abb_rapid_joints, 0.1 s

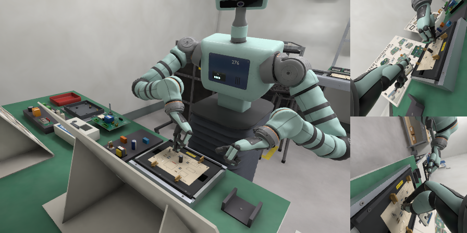R joints 64 26 -47 104 71 -80 -3, 513 60 55, 46 1 -89, -1 100 0, 0, tips 13 35 105, 14 44 106, 5 37 56. L joints 13 46 -1 133 56 -70 27, 490 245 65, 42 -6 -91, -80 45 -39, 0, tips 54 -81 67, 19 -43 63, 4 -43 66. Torso joints 176. Camera 972 413 448, -70 -56 -43, -65 76 7
T_ROB_R: MoveAbsJ [63.8,25.7,-47.0,103.8,70.7,-79.9,-3.0], vmax, fine, tool0;
T_ROB_R: g_MoveTo 0.0;
T_ROB_R: Set_thumb [12.7,34.6,104.6];
T_ROB_R: Set_index [13.8,44.1,105.8];
T_ROB_R: Set_middle [5.2,36.9,56.3];
T_ROB_L: MoveAbsJ [13.3,45.9,-1.5,132.7,56.0,-69.6,26.8], vmax, fine, tool0;
T_ROB_L: g_MoveTo 0.0;
T_ROB_L: Set_thumb [54.0,-80.7,67.3];
T_ROB_L: Set_index [18.8,-42.6,62.7];
T_ROB_L: Set_middle [4.2,-43.2,65.6];
Set_torso [176.1];

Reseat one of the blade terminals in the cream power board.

T_ROB_R: MoveAbsJ [63.4,25.8,-46.7,103.9,70.5,-79.5,-2.8], vmax, fine, tool0;
T_ROB_R: Set_thumb [13.5,39.4,103.1];
T_ROB_R: Set_index [14.3,39.0,104.6];
T_ROB_R: Set_middle [5.2,36.8,55.6];
T_ROB_L: Set_thumb [54.0,-80.8,67.2];
T_ROB_L: Set_index [18.8,-42.6,62.6];
T_ROB_L: Set_middle [4.2,-43.1,65.2];
